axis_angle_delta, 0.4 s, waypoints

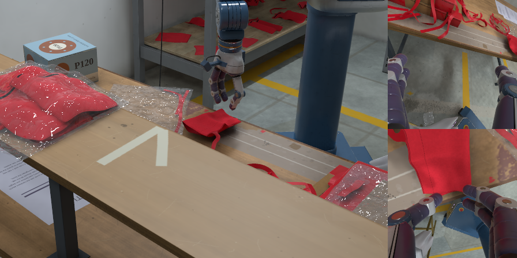R 513 -446 826, -1 0 -100, -87 -50 1, 30, tips 0 -24 145, 12 23 146, -12 23 146. L 642 37 911, 43 -70 -57, -66 -68 33, 126, tips 0 75 145, 12 -74 147, -12 -74 147. Camera 2009 -675 1598, -87 8 -49, 9 100 2

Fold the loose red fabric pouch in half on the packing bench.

right position: 0.7 -0.8 0.2; rotation: -0.02 -1.00 0.09 0.8; gripper: 4.8; thumb: 0.0 -1.1 0.0; index: 0.0 1.0 0.0; middle: 0.0 1.0 0.0
left position: 0.0 0.0 0.0; rotation: -0.54 -0.75 -0.38 0.1
